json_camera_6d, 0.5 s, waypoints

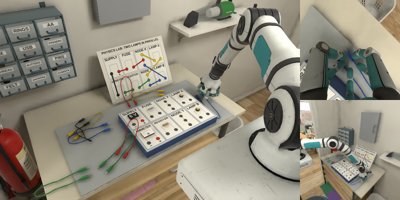R 320 -41 1273, -11 56 82, 34 79 -50, 35, tips 0 -26 133, 20 -7 142, 15 21 133, -15 21 133, -19 -6 142. Base. Camera 811, 1 -77 -63
{"arm": {"position": [0.320, -0.041, 1.273], "rotation": [0.934, -0.222, 0.280, 0.340, 0.795, -0.503], "gripper": 0.035, "thumb": [0.000, -0.026, 0.133], "index": [0.020, -0.007, 0.142], "middle": [0.015, 0.021, 0.133], "ring": [-0.015, 0.021, 0.133], "little": [-0.019, -0.006, 0.142]}, "base": [0.000, 0.000, 0.000]}

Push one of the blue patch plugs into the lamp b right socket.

{"arm": {"position": [0.320, -0.025, 1.286], "rotation": [0.937, -0.214, 0.277, 0.332, 0.794, -0.509], "gripper": 0.035, "thumb": [0.000, -0.026, 0.132], "index": [0.017, -0.005, 0.142], "middle": [0.015, 0.021, 0.133], "ring": [-0.015, 0.021, 0.133], "little": [-0.014, -0.004, 0.140]}, "base": [-0.001, 0.000, 0.000]}
